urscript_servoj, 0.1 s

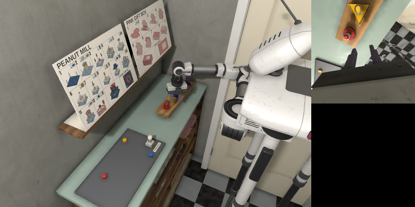R joints 91 98 -83 117 -80 92 -103, 606 -226 127, 1 -1 -100, -77 -64 0, 38. Torso joints 614. Base. Camera 233 817 1015, 34 -69 -64, -90 -44 1
servoj([1.5917, 1.7191, -1.4541, 2.0505, -1.3980, 1.5997, -1.7939])
rq_move(167)
set_torso([0.614])
set_base([0.000, 0.000, 0.0000])

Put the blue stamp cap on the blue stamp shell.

servoj([1.5379, 1.7203, -1.4573, 2.1590, -1.3914, 1.5845, -1.7121])
set_base([0.000, 0.000, -0.0001])
